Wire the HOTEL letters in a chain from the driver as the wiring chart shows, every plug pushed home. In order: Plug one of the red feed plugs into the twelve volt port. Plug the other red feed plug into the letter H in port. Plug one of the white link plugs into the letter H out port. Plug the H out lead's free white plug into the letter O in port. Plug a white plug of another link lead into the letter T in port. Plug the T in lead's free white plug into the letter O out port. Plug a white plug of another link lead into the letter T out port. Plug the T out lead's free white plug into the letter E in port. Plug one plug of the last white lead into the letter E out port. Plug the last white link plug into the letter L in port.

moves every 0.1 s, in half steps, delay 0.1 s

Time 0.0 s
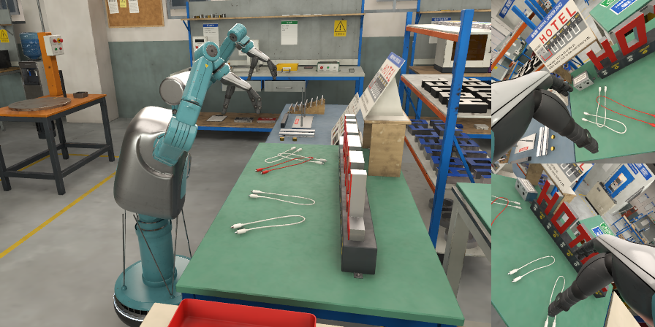C520 R494576589500600499600500508096t515488623i521606624m504606625e447584549 L517565707500600500400500492096t515512623i521394624m504394625e457562750

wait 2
R500502500 L500502500
Re494496495 Le499494506
R502502500e491492493 L502502500e499490510
Re489490491 Le497486512
Re489490491 Le497484514
Re485488489 Le497482516
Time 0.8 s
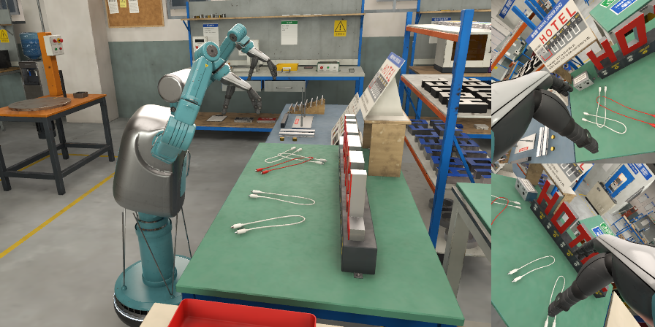C520 R494576589500600499600500508096t515488623i521606624m504606625e445583548 L517565707500600500400500492096t515512623i521394624m504394625e457560752

Re483484488 L500502500e495480516
Re481484488 Le495478516
Re481482488 Le495478516
Re481482488 Le495476516
Re479480488 Le495476516
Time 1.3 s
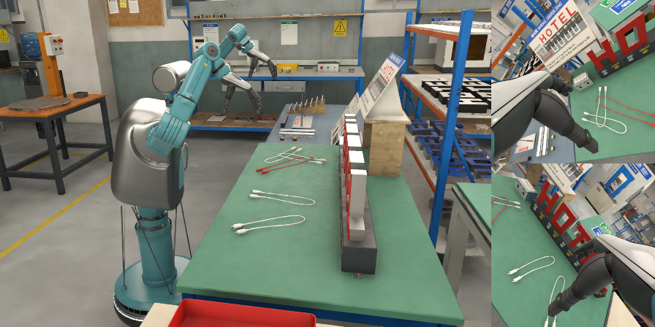C520 R494576589500600499600500508096t515488623i521606624m504606625e441579545 L517565707500600500400500492096t515512623i521394624m504394625e455554756

Re479478488 Le493474513
Re479478490 Le493474513
Re479478490 Le493474511
Re481478490 Le495476512
Re481476490 Le495474512
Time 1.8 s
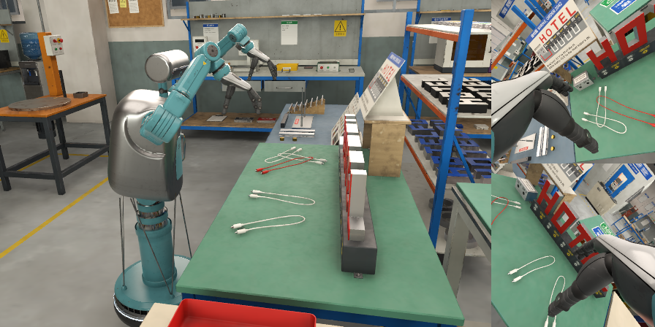C520 R494576589500600499600500509096t515488623i521606624m504606625e435573542 L517565707500600500400500492096t515512623i521394624m504394625e453548759

Re479474492 Le493470511
Re477472492 L500500500e491470509
R500500500e481474492 Le493472507
R500498498e484478495 L500500500e495478508
R500498500e486480495 L500498500e495482506
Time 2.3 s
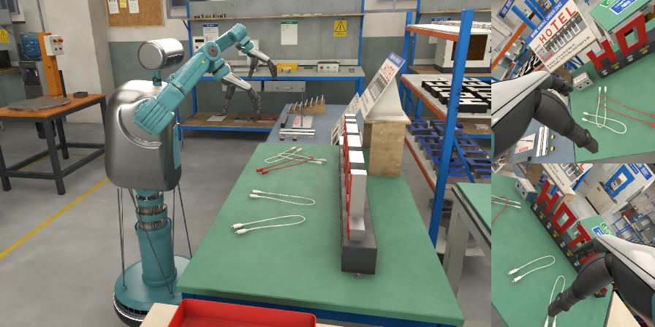C520 R494576589500600499600500509096t515488623i521606624m504606625e430567540 L517565707500600500400500492096t515512623i521394624m504394625e452540761

Re490484497 Le498486504
R500498500 L500498500
Re494492497 L500498500e498490502
L500498500
hold
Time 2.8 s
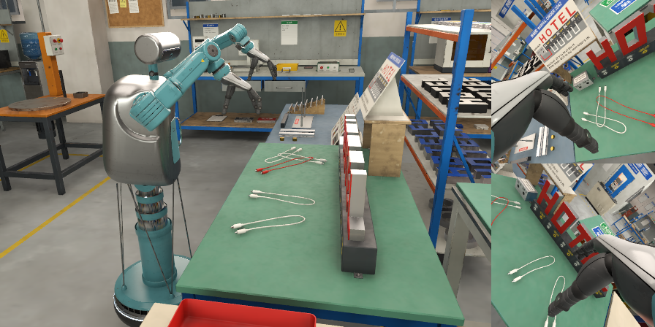C520 R494576589500600500600500509096t515488623i521606624m504606625e428563539 L517565707500600500400500492096t515512623i521394624m504394625e451537762

hold
hold
hold
hold
hold
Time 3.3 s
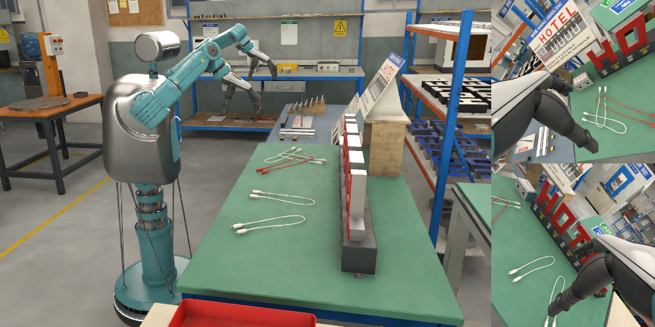C520 R494576589500600500600500509096t515488623i521606624m504606625e427563539 L517565707500600500400500492096t515512623i521394624m504394625e451536763

Li499500500m500510500
Li497500500m500534493
Li495500500m501555471
Li495500500m502549457
Lm502528461
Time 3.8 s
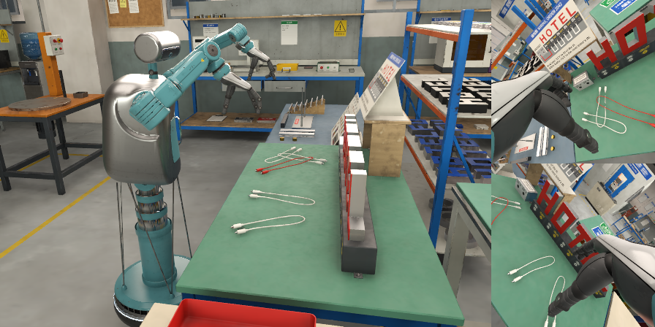C520 R494576589500600500600500509096t515488623i521606624m504606625e427563539 L517565707500600500400500492079t515512623i517395624m504440608e451536763

hold
hold
Lm500500495
hold
Lm500500497
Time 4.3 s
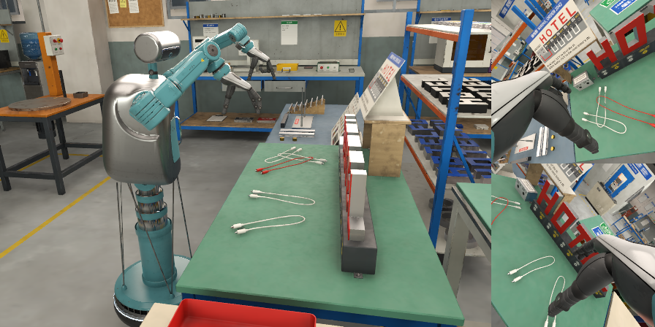C520 R494576589500600500600500509096t515488623i521606624m504606625e427563539 L517565707500600500400500492072t515512623i515395624m506457576e451536763

hold
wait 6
L488514503502506500500t500495502i500511502
L475530506502516500500t500489501i500516500
L469540509504532500500t500489501i500516497
L467544509506546501500t500489500i500512490
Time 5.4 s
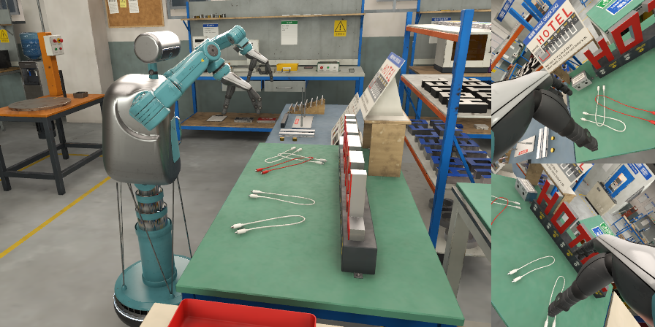C520 R494576589500600500600500509096t515488623i521606624m504606625e427563539 L515568708500600501400500497062t515507624i515405625m506457575e450538766

L465544509508554499500t500490495i501511483
L465546509508556499500t500489489i501510487e481536551
L465544509508556497500t500488483i501510492e478534548
L465544509508556497500t500490486i501510498
L465546509506554497500t501489492i501505500
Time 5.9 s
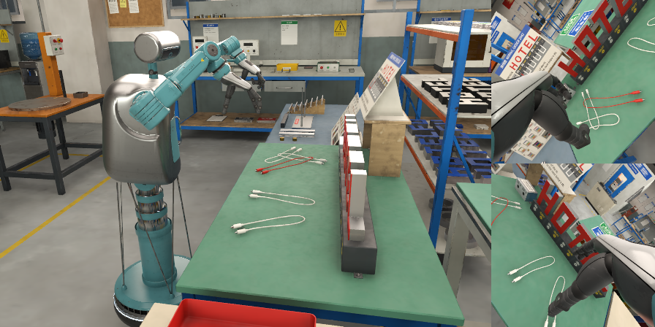C520 R494576589500600500600500509096t515488623i521606624m504606625e427562539 L506579710504600508409501542033t516488615i516424608m506457575e446547779

L467546507506554497500t501490497i501505500
L465546507506554497500t501489499i500504500
L465544509505556494500t500498499i501505498m500500499
L465544509505556494500t500504500i500502500m500499500
L465546509505554492500t501500500e478534526
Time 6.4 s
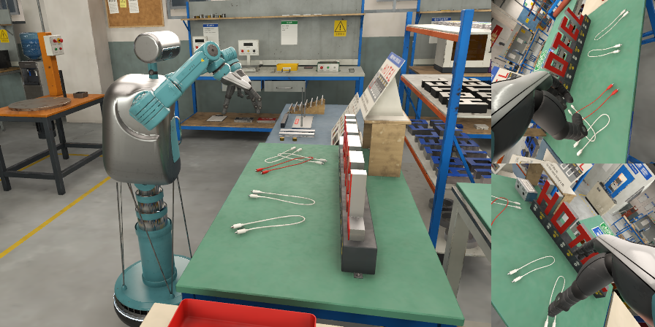C520 R494576589500600500600500509096t515488623i521606624m504606625e427563539 L497591712513599509441500580014t517474606i517433607m506457574e441558788

L465546509505554492500e478534524
L465546509503556492500t500496500e480534520
L465546509501556492500i500503499e480534518
L465546509501554492500t500491497i502510496m500500497
L463544509501554492500t500499500i500501500m500501500
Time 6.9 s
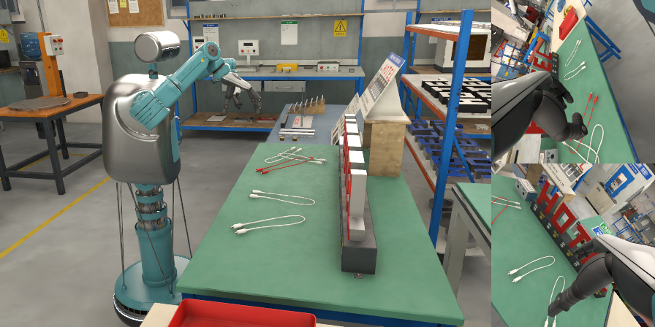C520 R494576589500600500600500509096t515488623i521606624m504606625e427563539 L488603715524597503486500599014t517474606i517434608m506456574e435567794

L465544509501556492500t500500501i499497501
L465546509499556492500i499495502m500500502
L465546509499556492500
L465544509497556492500
L465546509497556494500
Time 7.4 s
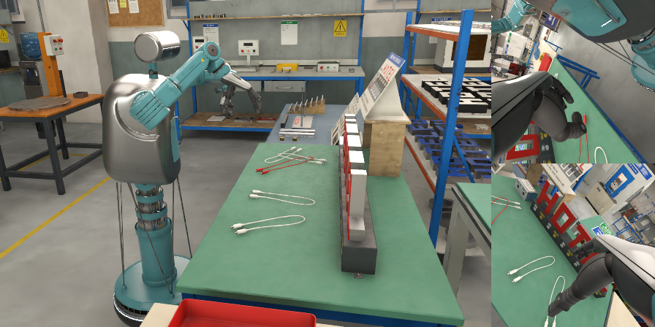C520 R494576589500600500600500509096t515488623i521606624m504606625e427563539 L479615716529595489536500593011t517472607i518435608m506457574e432576797

L465546509497554494500e498518502
L465546509495554493500e500514500
L465544509495556493500
L463546509494556495500
L465546509494556495500
